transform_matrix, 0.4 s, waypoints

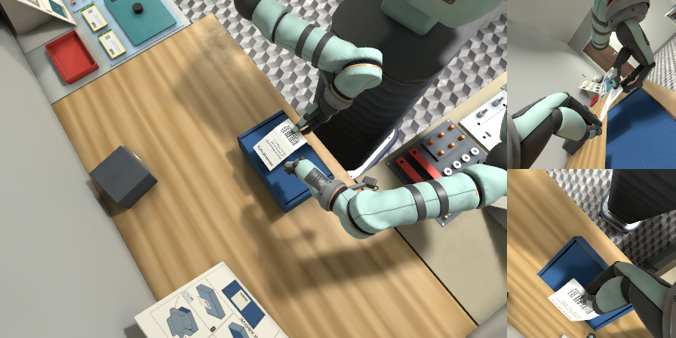R 446 4 144, 92 -23 -31, -30 8 -95, 0, tips 14 34 103, 18 40 105, 4 41 104. L 524 64 145, 2 -50 -87, -3 87 -50, 0, tips 12 -35 104, 18 -42 105, 3 -41 105. Base. Camera 730 185 841, -20 -26 -95, -69 72 -5
right matrix: -0.239 -0.299 0.924 0.446 -0.971 0.076 -0.227 0.004 -0.002 -0.951 -0.309 0.144; gripper: 0.000; thumb: 0.014 0.034 0.103; index: 0.018 0.040 0.105; middle: 0.004 0.041 0.104
left matrix: -0.999 -0.029 0.017 0.524 -0.034 0.866 -0.499 0.064 0.000 -0.499 -0.867 0.145; gripper: 0.000; thumb: 0.012 -0.035 0.104; index: 0.018 -0.042 0.105; middle: 0.003 -0.041 0.105
base: 0.000 0.000 0.000

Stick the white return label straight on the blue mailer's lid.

right thumb: 0.019 0.062 0.087; index: 0.015 0.020 0.092; middle: 0.004 0.028 0.096
left matrix: -0.999 -0.038 0.019 0.524 -0.042 0.868 -0.495 0.064 0.002 -0.496 -0.868 0.145; thumb: 0.013 -0.039 0.103; index: 0.019 -0.040 0.105; middle: 0.003 -0.041 0.104
base: 0.000 0.000 -0.001
